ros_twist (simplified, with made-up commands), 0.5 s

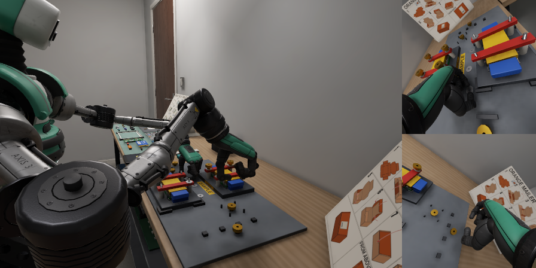R 523 -241 147, 1 -1 -100, 99 -17 1, 13, tips 17 27 106, 18 67 108, 6 44 74, -10 41 66, -21 39 59. L 526 111 6, -10 -5 -99, -35 94 -1, 7, tips 18 -30 107, 18 -61 109, 7 -44 69, -10 -40 61, -21 -40 55. Base. Camera 212 -714 400, 40 89 -23, 91 -41 1

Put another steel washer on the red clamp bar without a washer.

right_twist: {linear: {x: 0.000, y: 0.000, z: 0.000}, angular: {x: 0.00, y: 0.00, z: 0.00}}
right_gripper: {position: 0.013}
right_thumb: {thumb_x: 0.000, thumb_y: 0.000, thumb_z: 0.000}
right_index: {index_x: 0.000, index_y: 0.000, index_z: 0.000}
right_middle: {middle_x: 0.000, middle_y: 0.000, middle_z: 0.000}
right_ring: {ring_x: 0.000, ring_y: 0.000, ring_z: 0.000}
right_little: {little_x: 0.000, little_y: 0.000, little_z: 0.000}
left_twist: {linear: {x: 0.000, y: 0.000, z: 0.028}, angular: {x: 0.00, y: 0.00, z: 0.00}}
left_gripper: {position: 0.000}
left_thumb: {thumb_x: 0.000, thumb_y: 0.000, thumb_z: 0.000}
left_index: {index_x: 0.000, index_y: 0.002, index_z: 0.000}
left_middle: {middle_x: 0.000, middle_y: 0.000, middle_z: -0.004}
left_ring: {ring_x: 0.000, ring_y: -0.002, ring_z: -0.001}
left_little: {little_x: -0.002, little_y: 0.000, little_z: -0.002}
cmd_vel: {linear: {x: 0.000, y: 0.000}, angular: {z: 0.000}}
